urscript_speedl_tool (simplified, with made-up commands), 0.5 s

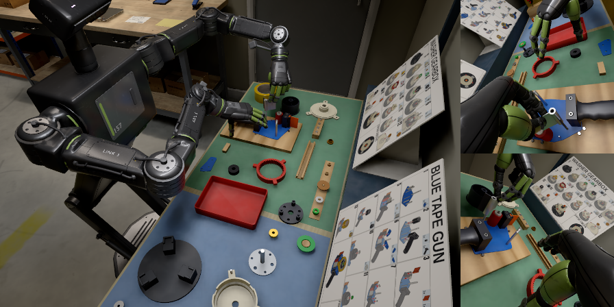R 11 670 801, 25 97 4, 95 -25 20, 96, tips 15 -12 123, 21 106 124, 4 106 125, -13 107 122, -28 104 102. L 113 667 962, -15 98 -8, -8 7 99, 0, tips 15 -41 124, 23 -53 125, 6 -53 125, -10 -43 56, -22 -42 51. Base. Camera 799, -5 70 71, 100 7 0

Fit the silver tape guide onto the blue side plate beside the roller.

right: speedl(in_tool([0.001, 0.000, 0.000, 0.00, 0.00, 0.00]), a=5)
right: rq_move(0)
right: set_thumb([0.000, 0.000, 0.000])
right: set_index([0.000, 0.000, 0.000])
right: set_middle([0.000, 0.000, 0.000])
right: set_ring([0.000, 0.000, 0.000])
right: set_little([0.000, 0.000, 0.000])
left: speedl(in_tool([-0.003, 0.004, 0.000, 0.09, 0.04, -0.29]), a=5)
left: rq_move(255)
left: set_thumb([0.000, 0.000, 0.000])
left: set_index([0.000, 0.000, 0.000])
left: set_middle([0.000, 0.000, 0.000])
left: set_ring([0.000, 0.000, 0.000])
left: set_little([0.000, 0.000, 0.000])
set_base([0.000, 0.000, 0.000])
